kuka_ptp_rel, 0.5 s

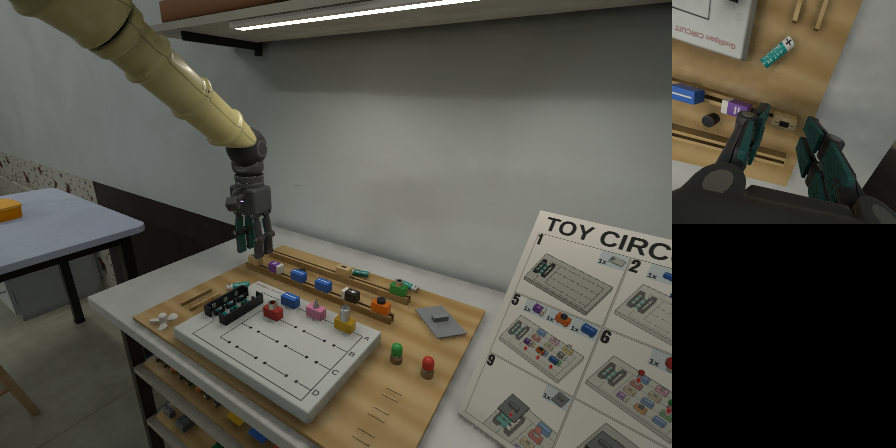R joints 119 -4 -18 70 21 -53 8, 926 -316 872, 0 0 -100, 46 89 -1, 46. Torso joints 595. Camera 197 -602 1213, 93 12 -35, 13 -99 1

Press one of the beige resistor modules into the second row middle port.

PTP_REL {A1 -1.10, A2 -0.27, A3 -0.62, A4 -0.03, A5 1.21, A6 0.77, A7 -0.78}
